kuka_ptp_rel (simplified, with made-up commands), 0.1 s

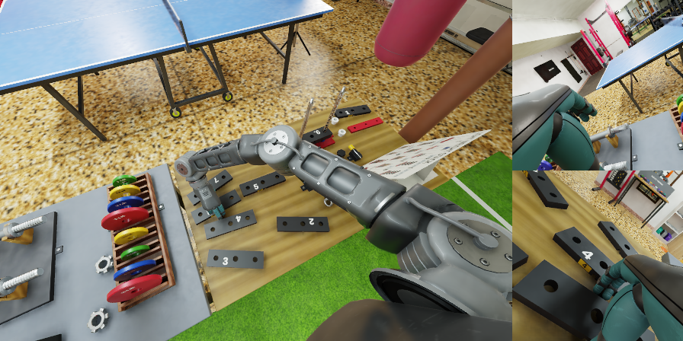R joints 75 11 -115 47 126 -85 -138, 505 -118 15, 0 0 -100, -97 24 0, 69, tips 15 5 125, 24 88 125, 6 88 125, -10 40 66. L joints -10 76 18 137 45 -61 48, 498 341 366, 39 -1 -92, -92 0 -39, 96, tips 15 12 123, 21 -106 124, 4 -106 125, -13 -107 122. Torso joints 372. Base. Head -45 60. Camera 207 -47 759, 35 -35 -87, -71 -71 0

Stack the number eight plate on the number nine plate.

R: PTP_REL {A1 -0.10, A2 -0.04, A3 0.02, A4 -0.06, A5 -0.04, A6 0.03, A7 -0.02}
R: GRIP(69.0)
L: PTP_REL {A1 -0.13, A2 -0.17, A3 0.17, A4 0.05, A5 0.01, A6 -0.09, A7 -0.15}
